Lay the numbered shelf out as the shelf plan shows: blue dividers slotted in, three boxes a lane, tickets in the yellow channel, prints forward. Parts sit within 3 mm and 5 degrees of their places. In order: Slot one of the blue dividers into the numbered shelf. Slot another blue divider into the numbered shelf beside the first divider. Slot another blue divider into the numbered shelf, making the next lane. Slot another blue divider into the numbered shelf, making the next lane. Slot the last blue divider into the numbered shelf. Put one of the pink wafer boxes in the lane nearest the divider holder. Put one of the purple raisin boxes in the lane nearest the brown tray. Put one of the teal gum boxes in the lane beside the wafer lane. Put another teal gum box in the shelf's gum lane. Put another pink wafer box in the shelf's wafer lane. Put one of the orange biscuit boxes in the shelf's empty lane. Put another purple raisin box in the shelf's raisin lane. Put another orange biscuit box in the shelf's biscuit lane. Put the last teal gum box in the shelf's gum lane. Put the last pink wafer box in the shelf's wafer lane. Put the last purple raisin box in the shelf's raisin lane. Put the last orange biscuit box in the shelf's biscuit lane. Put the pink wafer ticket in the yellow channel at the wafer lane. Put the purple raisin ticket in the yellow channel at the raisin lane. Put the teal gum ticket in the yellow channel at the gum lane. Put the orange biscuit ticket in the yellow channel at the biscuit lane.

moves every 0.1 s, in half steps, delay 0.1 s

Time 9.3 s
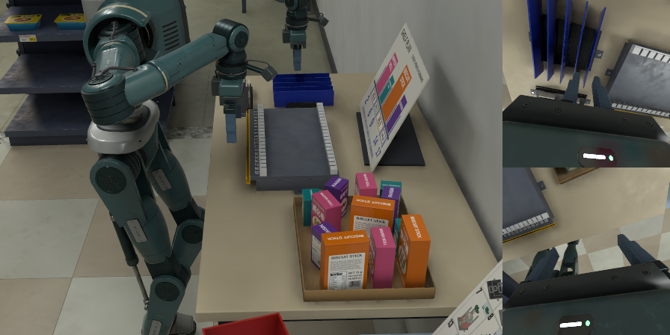C531 R491677586500600499492499400110e434635538 L534707743500600500502500400024e478642794

hold
hold
L503516498
L508534494
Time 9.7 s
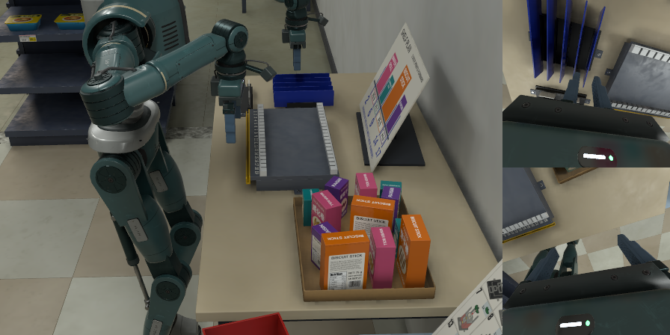C531 R491677585500600500492500400110e434635538 L533707743500600500502500400024e478642794

L514556493501500502500
L517568493
L513570494501502502500
L506564498
